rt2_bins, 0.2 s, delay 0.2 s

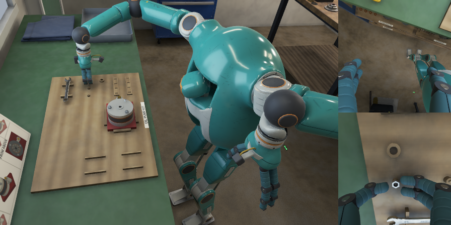R 458 -444 22, 0 0 -100, 24 97 0, 20, tips 0 -19 129, 12 18 131, -12 18 131. L 233 399 265, 1 0 -100, 0 -100 0, 126, tips 0 75 145, 12 -74 147, -12 -74 147. Base. Camera 602 619 822, -36 -62 -69, -90 43 7

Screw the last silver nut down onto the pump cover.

0 128 128 128 128 128 128 223 128 131 127 128 124 128 128 125 128 128 128 128 128 128 128 0 128 128 128 128 128 128 128 128 128 128 128 128
